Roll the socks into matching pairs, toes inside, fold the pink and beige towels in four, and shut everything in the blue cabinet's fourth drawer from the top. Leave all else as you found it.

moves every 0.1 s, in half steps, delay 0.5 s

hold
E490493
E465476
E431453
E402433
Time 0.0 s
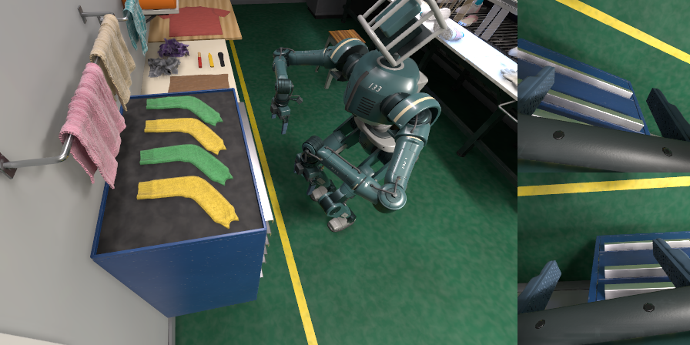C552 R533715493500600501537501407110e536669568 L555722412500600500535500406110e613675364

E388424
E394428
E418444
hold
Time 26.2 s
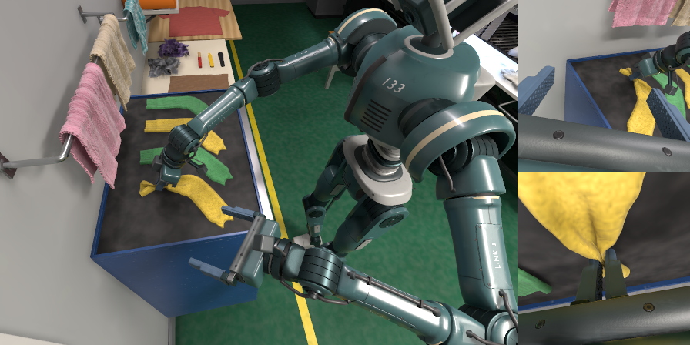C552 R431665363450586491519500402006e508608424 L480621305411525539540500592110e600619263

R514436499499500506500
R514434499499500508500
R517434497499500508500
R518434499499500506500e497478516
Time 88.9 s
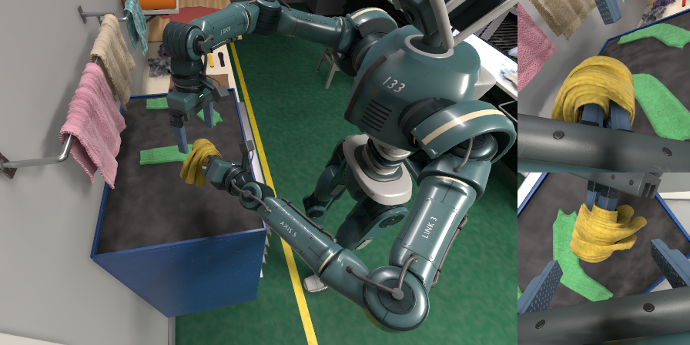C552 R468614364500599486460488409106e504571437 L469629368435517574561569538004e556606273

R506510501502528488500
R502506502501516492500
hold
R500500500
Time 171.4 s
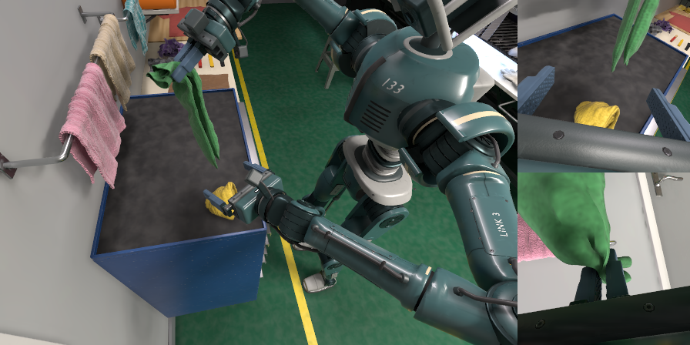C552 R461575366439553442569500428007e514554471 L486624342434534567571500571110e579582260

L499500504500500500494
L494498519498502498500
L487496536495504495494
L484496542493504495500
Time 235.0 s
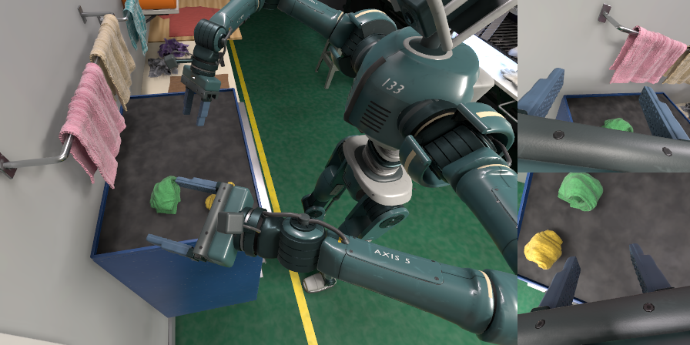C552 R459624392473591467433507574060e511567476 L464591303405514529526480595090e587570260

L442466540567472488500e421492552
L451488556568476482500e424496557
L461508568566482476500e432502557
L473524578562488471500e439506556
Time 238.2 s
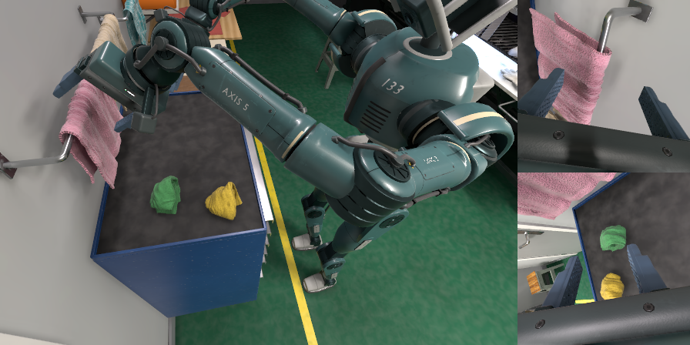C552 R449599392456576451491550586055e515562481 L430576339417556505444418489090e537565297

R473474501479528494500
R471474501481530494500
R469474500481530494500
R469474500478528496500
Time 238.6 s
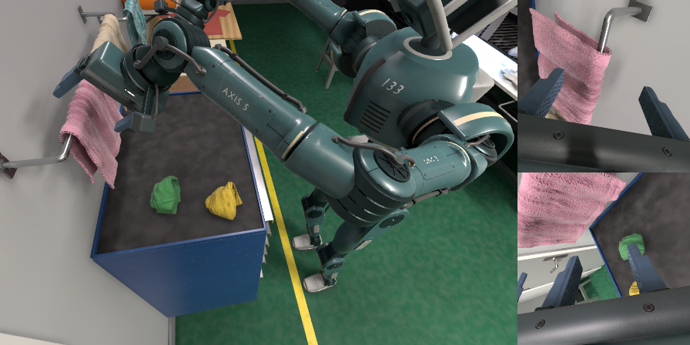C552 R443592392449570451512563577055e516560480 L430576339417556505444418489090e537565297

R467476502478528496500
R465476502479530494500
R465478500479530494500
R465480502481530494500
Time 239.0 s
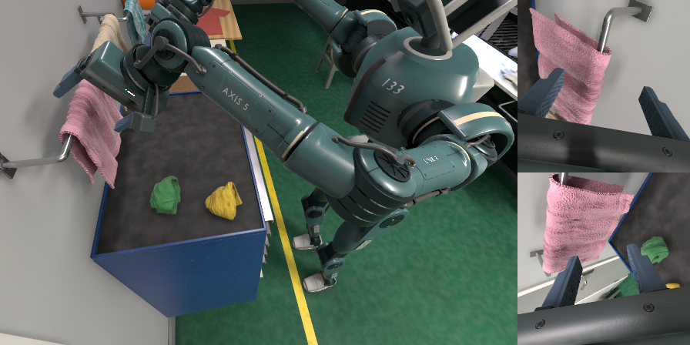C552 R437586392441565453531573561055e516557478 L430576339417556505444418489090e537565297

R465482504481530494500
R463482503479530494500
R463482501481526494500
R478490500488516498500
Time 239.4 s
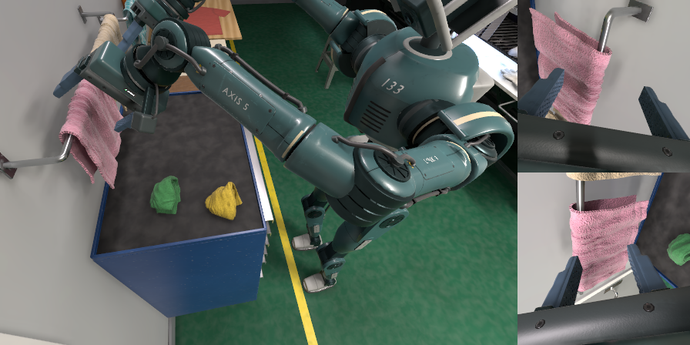C552 R430581392433560456545580540055e515556474 L430576339417556505444418489090e537565297

hold
hold
R500500500500500500500
R500500500
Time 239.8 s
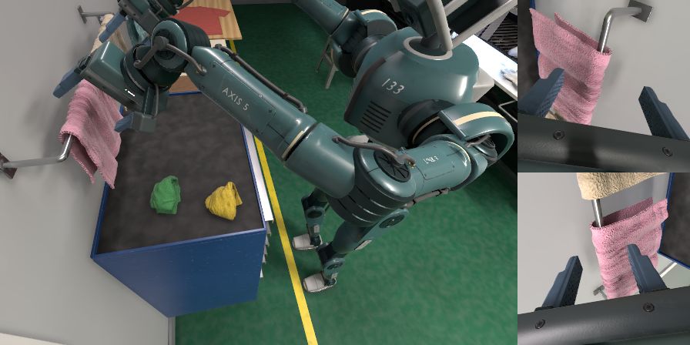C552 R422577393427557463555582516055e514554468 L430576339417556505444418489090e537565297

R498502498 L498502500500500500494
R491508492 L490510500
R485516485 L480516500
R481520484 L476520500502500500494
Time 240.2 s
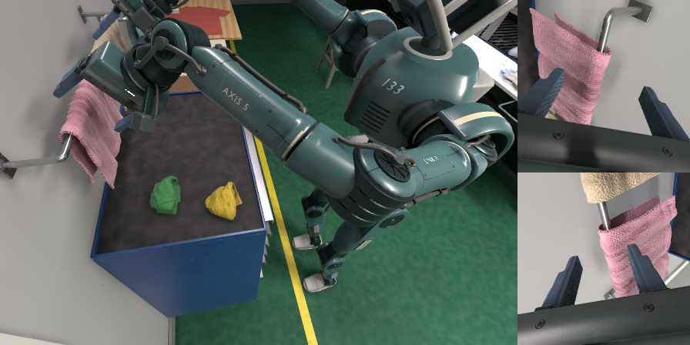C552 R420576393425556465556582510055e513554466 L430576339417556505444418489090e537565297

R481522484 L476520500
R481518484 L478518498500500500494
R482518486 L480516500
R484516489 L481516503500502500494
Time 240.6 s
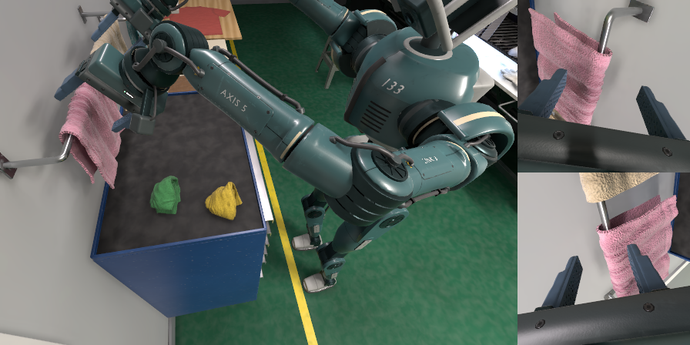C552 R419577391425556465557582510055e513554465 L429577339417556505444418489084e536565298

R483516491 L482516501
R483514491 L482514501500500500494
R483514491 L482514501
R485514491 L484514501500500502495
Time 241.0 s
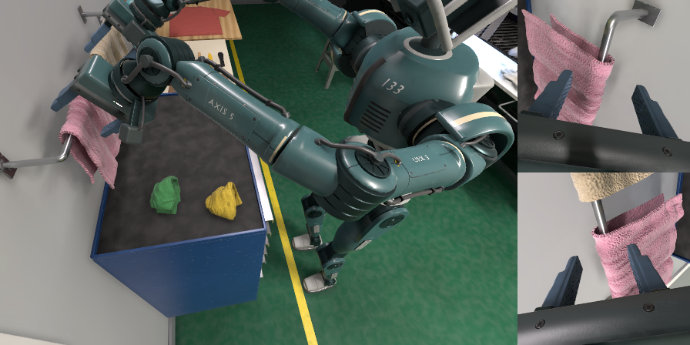C552 R415581388425556465557582510055e510557460 L424581339417556505444418489072e534568301

R485512493 L484514501
R487512493 L484512501
R487512493 L485510503
R487510495 L487510502
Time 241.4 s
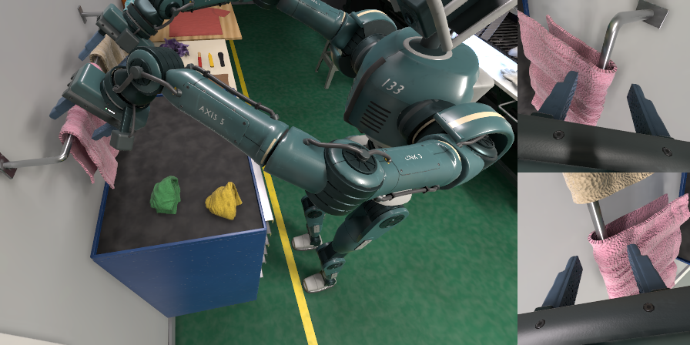C552 R411584386425556465557582510055e508560456 L420584339418556506443418489060e532570304

R488510498 L488510500
R494506497 L492506500
R498502500 L498502502
hold
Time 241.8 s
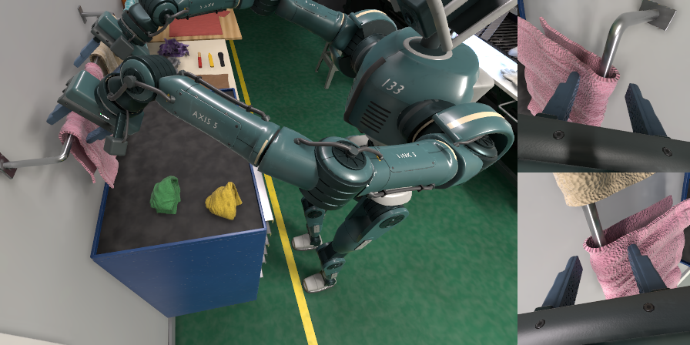C552 R408587384425556465557582511055e507563452 L416587340417556506444418490055e530572307

hold
hold
hold
hold
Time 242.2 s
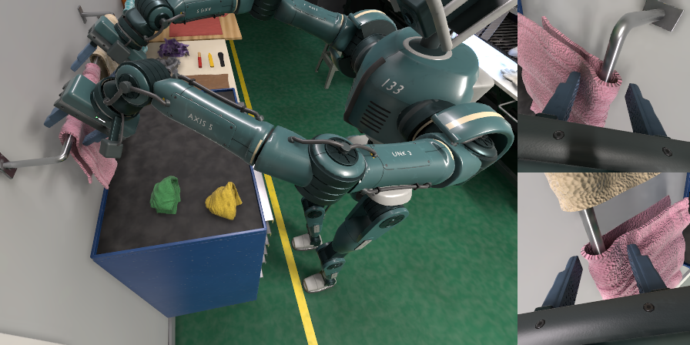C552 R406589383425556464557582510055e506565450 L414589340417556506444418490055e528573310

hold
hold
hold
hold
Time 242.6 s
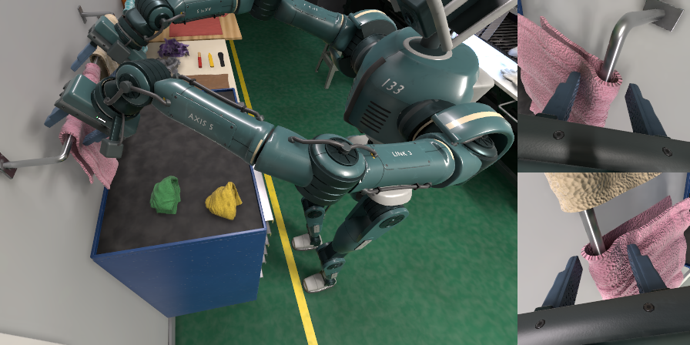C552 R406589383425556465557582510055e506565450 L414589340417556506444418490055e528573310

hold
hold
R500500500500500500497 L500500500500500498497
hold
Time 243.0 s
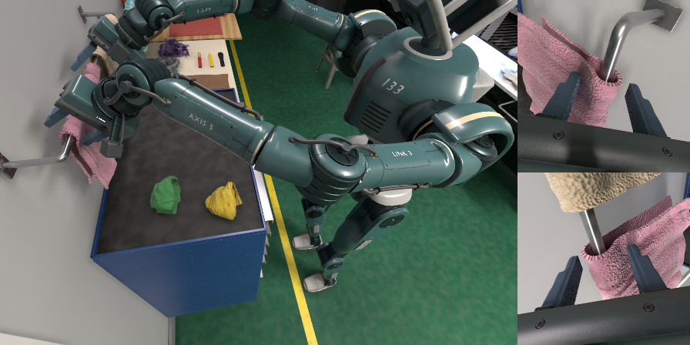C552 R406589383425556465557582510055e506565450 L414589340417556506444418490055e528573310

R500500500500500500497 L500500500500500500497
hold
R500500500500500500497 L500500500500500500497
hold
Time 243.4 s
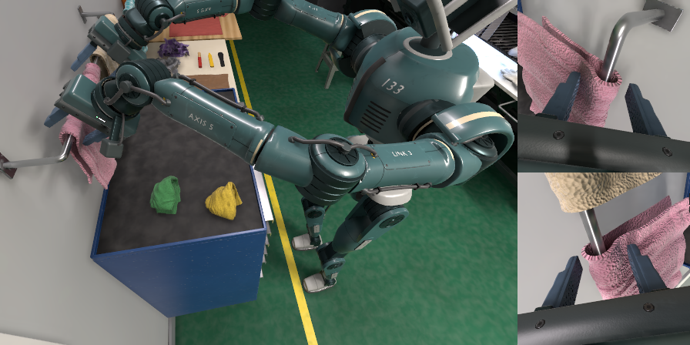C552 R406589383425556465557582510054e506565450 L414589340417556506444418490055e528573310

R500500500500500500497 L500500502500500500497
hold
R500500500500500500497 L500500500500500500497
hold
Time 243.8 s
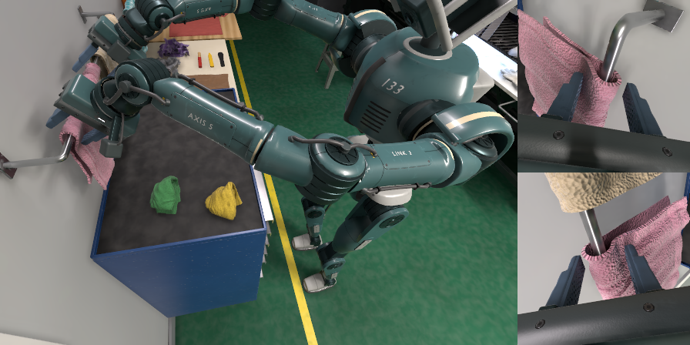C552 R406589383425556465557582510046e506565450 L414589340417556506444418489046e528573310

R500500500500500500497 L500500500500500500497
hold
R500500500500500500497 L500500500500500500497
hold
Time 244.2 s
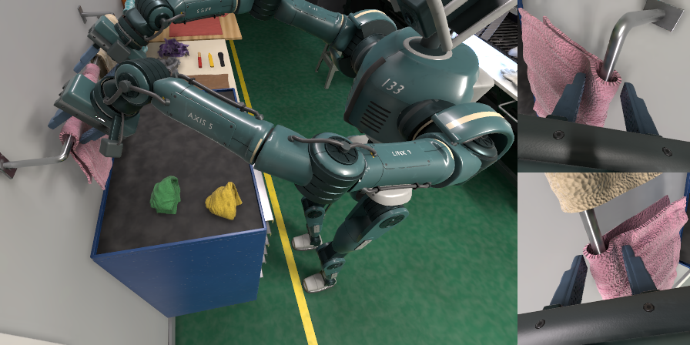C552 R406589383425556465557582510040e506565450 L414589340418556506443418489040e528573310

R500500500500500500497 L500500500500500500497
hold
R500500500500500500497 L500500500500500500497
hold
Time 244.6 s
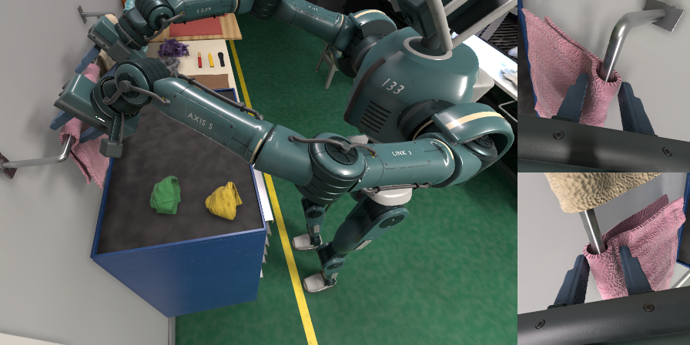C552 R406589383425556465557582510034e506565450 L414589340418556506443418489034e528573310

R500500500500500500497 L500500500500500500497
hold
R500500500500500500497 L500498500500500502497
hold
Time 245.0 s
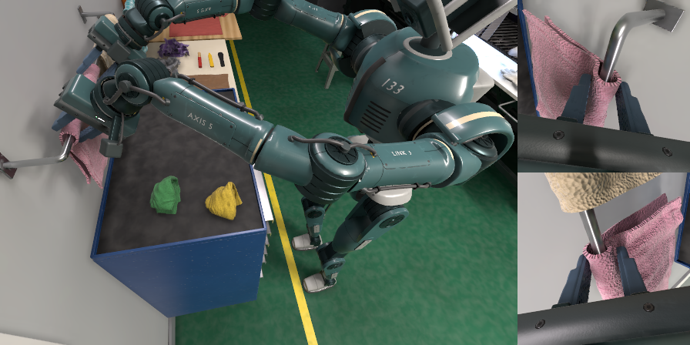C552 R406589383425556465557582510028e506565450 L414589340418556506443418489028e528573310

R500500500500500500497 L498498500500500500497
hold
R500500500500500500497 L498496500502500500497
hold
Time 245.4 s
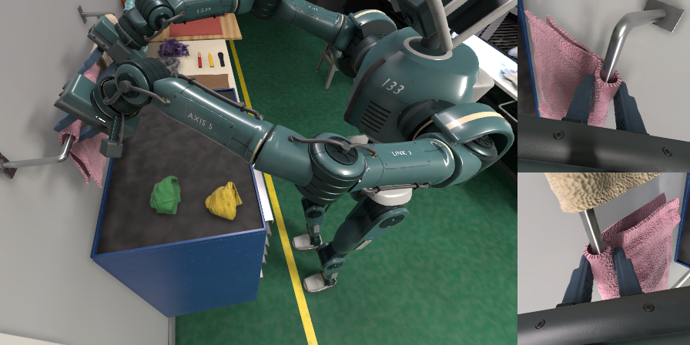C552 R406589383425556465557582510025e506565450 L414589340418556506443418489025e528573310

L498496500500500502500
hold
hold
hold
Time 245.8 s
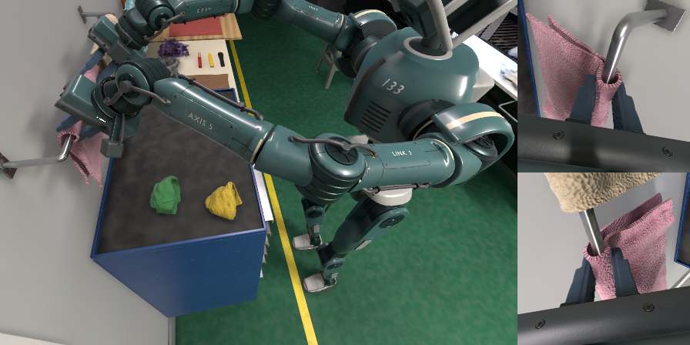C552 R406589383425556465557582510018e506565450 L414589340418557506443419489019e528574310

hold
R500498500
R502498500 L500494500
R504496501 L502492500
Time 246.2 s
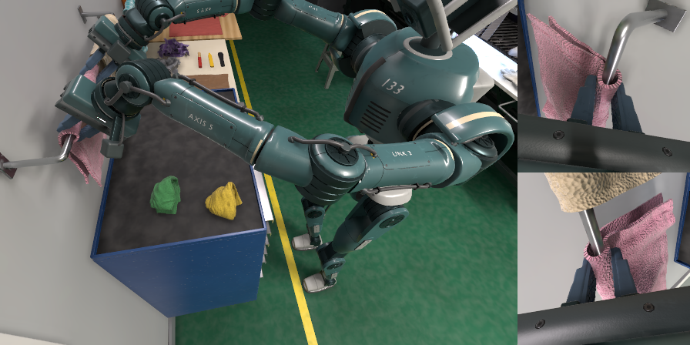C552 R406589383425556465557582511018e506565450 L414589340418557506443418489019e528574310

hold
R506494501 L504490501
R506494501
R506494501 L504490499
R506494501 L506490499
R506494501 L506490501
R506494501
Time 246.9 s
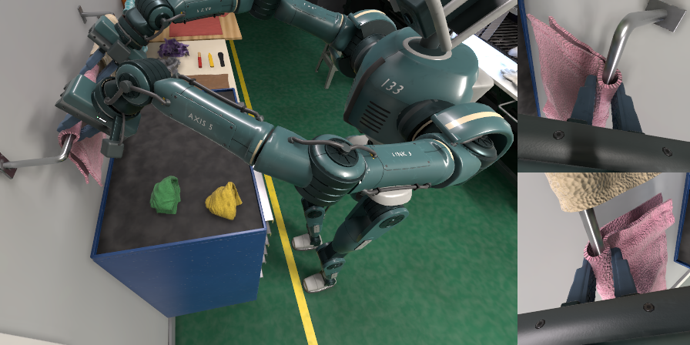C552 R406589383425556465557582511018e506565450 L414589340418557506443418489019e528573310

R506494501 L504492501
R506494501 L506488501
R506494501 L506488501
R506494501 L506490501
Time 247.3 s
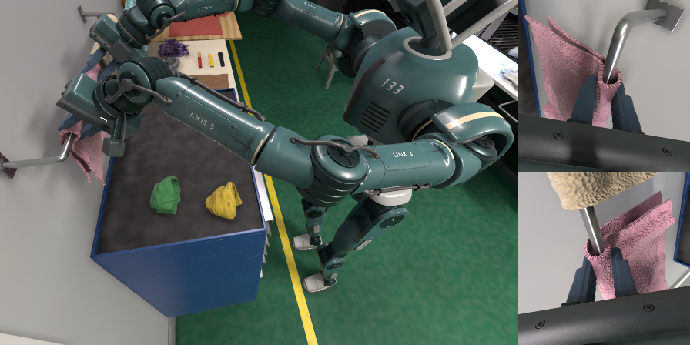C552 R407588384425556465557582511018e506564451 L415589340418557506443418489019e529573309

R506494501 L504490501
R506494501 L504490501
R506494501 L504490501
R506494501 L504492501
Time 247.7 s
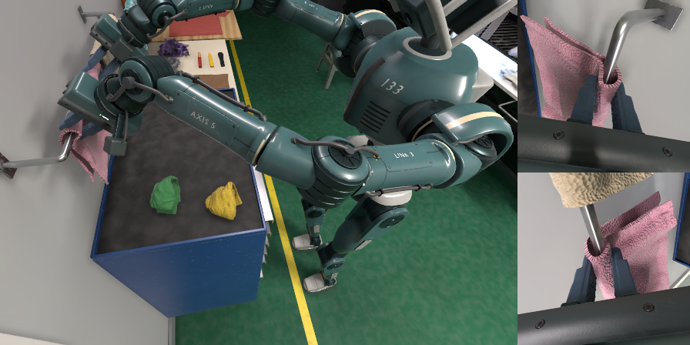C552 R408588384425557465557582511018e506563452 L416588340418557506443419489019e529573308

R504496501 L502494498
R502498500 L500498498500500502497
R500500500500500500497 L500500500500500500496
R502500500500500500496 L502500500
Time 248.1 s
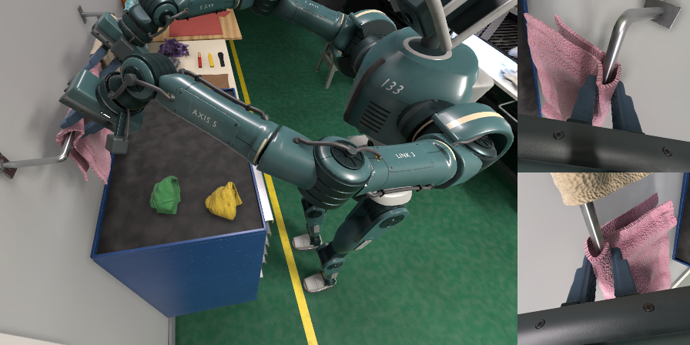C552 R408587384425557465557582511018e507563452 L417587341418557506443419489019e530572308

R502498500 L502502500500500500497
R502500500 L502502500
R502500500500500500497 L502500500500500500497
L502498500
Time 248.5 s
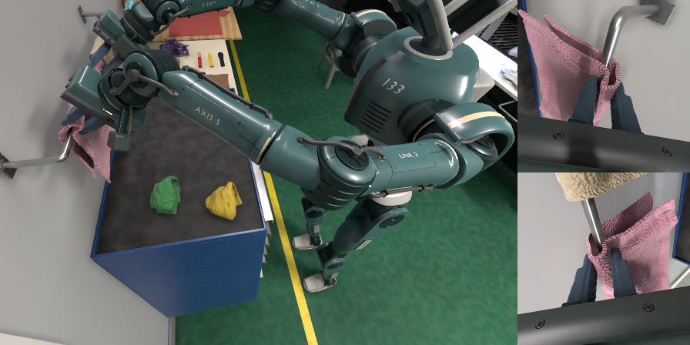C552 R410586384425556465557582510017e507562453 L418586341417556506444418489016e530572307

R500500500500500500497 L502498500
hold
hold
hold
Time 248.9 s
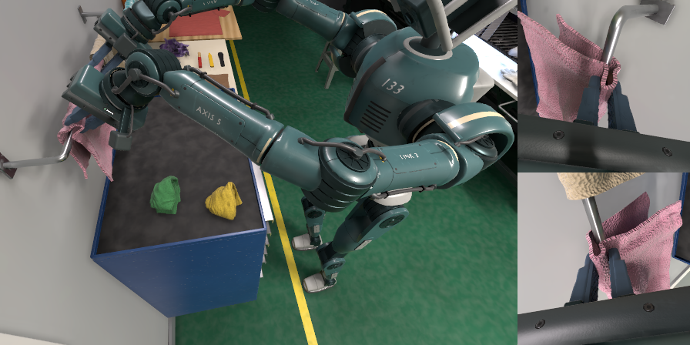C552 R410586384425556465557582510014e507561454 L418585341417556506444418489011e530572306

hold
hold
hold
hold
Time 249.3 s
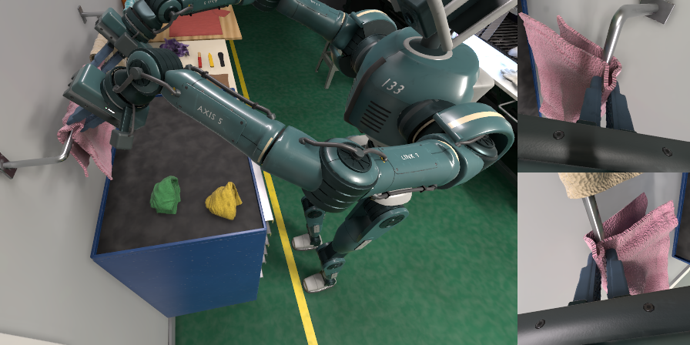C552 R411585384425556465556582510008e508561454 L419585341417556506444418489008e531571306

hold
hold
hold
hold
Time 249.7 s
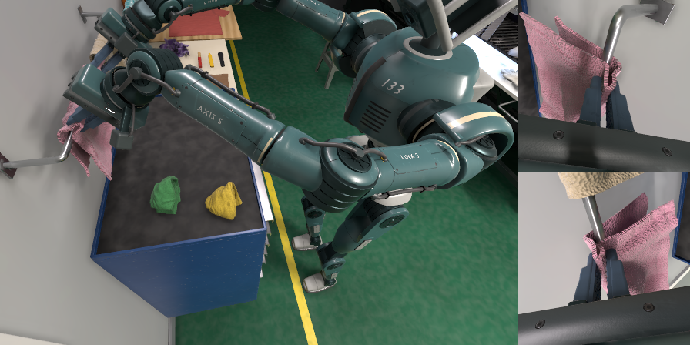C552 R411585384425556465557582510008e508561454 L419585341417556506444418489008e531571306

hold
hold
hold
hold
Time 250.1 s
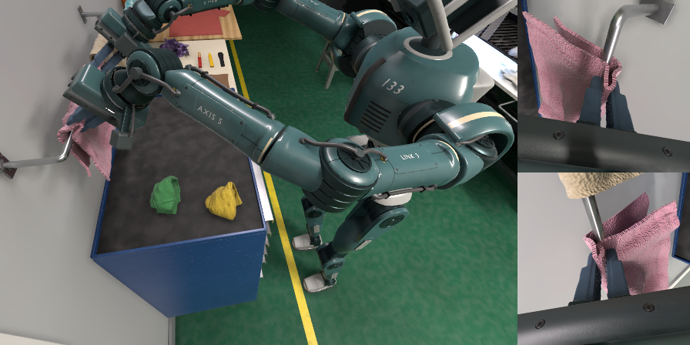C552 R411585384425556465557582510008e507561454 L419585341417556506444418489008e531571306

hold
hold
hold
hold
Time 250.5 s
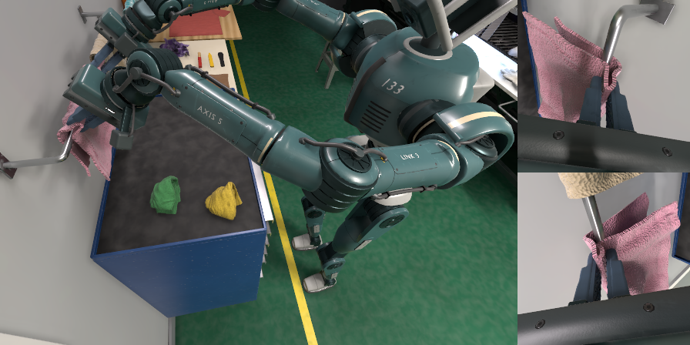C552 R411585384425556465557582510008e507561454 L419585341417556506444418489008e531571306

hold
R500502500500500500497 L500502500500500500497
R500502500500500500505
hold
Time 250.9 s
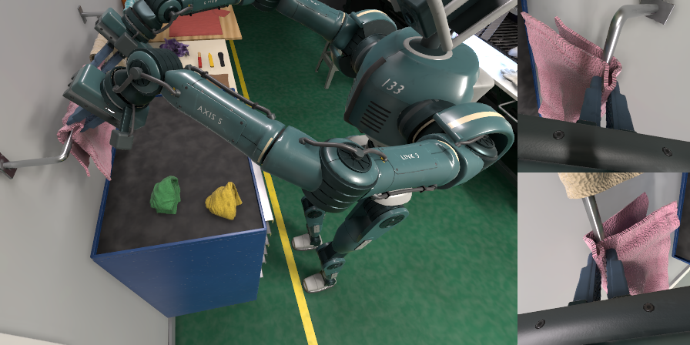C552 R411585384425556465557582510008e507561454 L419585341417556506444418489008e531571306

R496500499500500500505 L498500500
hold
L500500500500500500505
hold
hold
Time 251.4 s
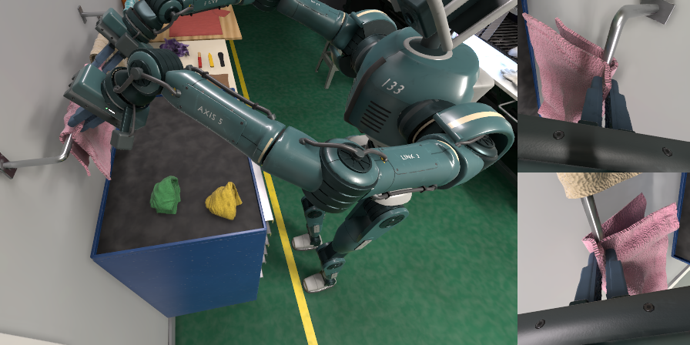C552 R411585384425556465557582510007e508561454 L419585341417556506444418489006e531571306

L498500500
Le500492502
hold
hold
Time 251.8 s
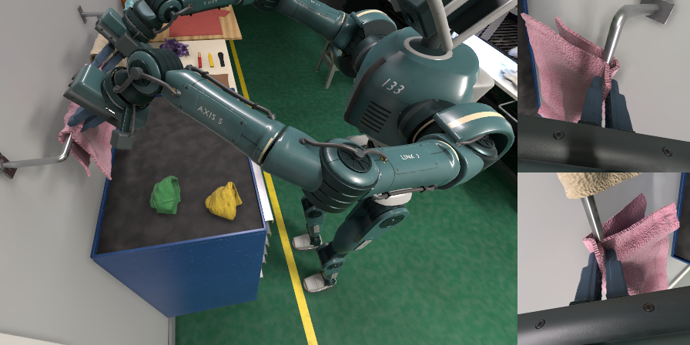C552 R411585384425556465557582510007e508561454 L419585341417556506444418489006e531571306

hold
hold
hold
R504478501500500502500 L506480501500500502500
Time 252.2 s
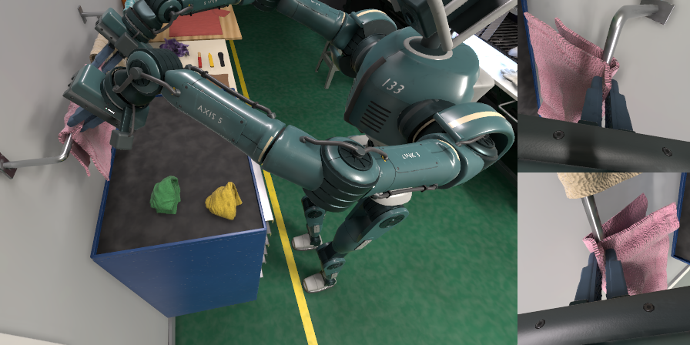C552 R411585384425556465557582510007e508561454 L419585341417556506444418489006e531571306

R512454502499500506500 L514458503499500504500
R516440503499500508500 L520446504497500506500
R518444503499500506500e515470509 L520446504497500506500
R518446501499500506500e517468507 L518448503499500506500
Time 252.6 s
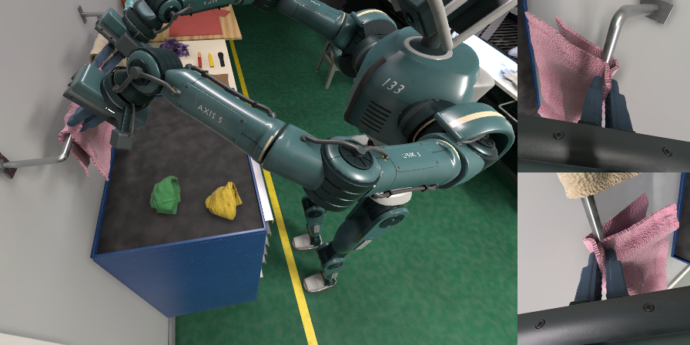C552 R411585384425556465557582510007e508561454 L419585341417556506444418489006e531570306

R518446501501500506500 L516448503499498506500
R518444503499500506500 L518448503499500506500
R518442503499500508500 L519444506499500506500
R520444504499500508500 L520444504499500506500
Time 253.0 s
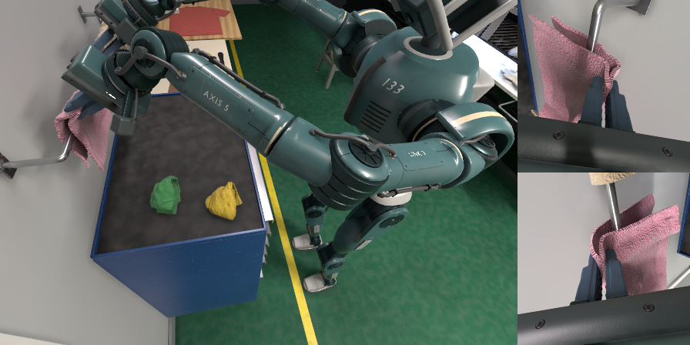C552 R413576385423553464554584510006e509557456 L422576341416553505446416490006e532567304

R522448504499500508500 L520446504499500508500e515472497
R524450504499498506500 L522450502499500508500
R526452505499498506500 L526454505499500508500
R534456504499500506500 L533456508499500506500
